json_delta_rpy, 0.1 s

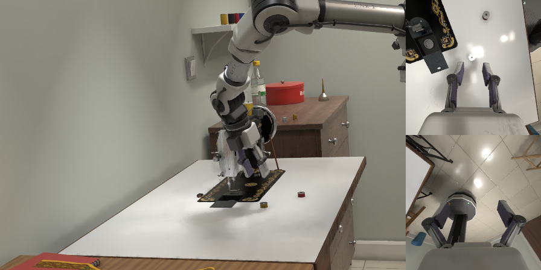R 679 -247 239, 0 0 -100, 0 -100 0, 96. L 440 534 104, 10 -35 -93, -91 -40 6, 40. Camera -1066 1387 498, 89 -42 -16, -44 -89 -9

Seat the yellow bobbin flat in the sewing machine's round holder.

{"left": {"position": {"x": 0.7, "y": -1.0, "z": -10.5}, "rotation": {"roll": 0.0, "pitch": -0.5, "yaw": -1.0}}}
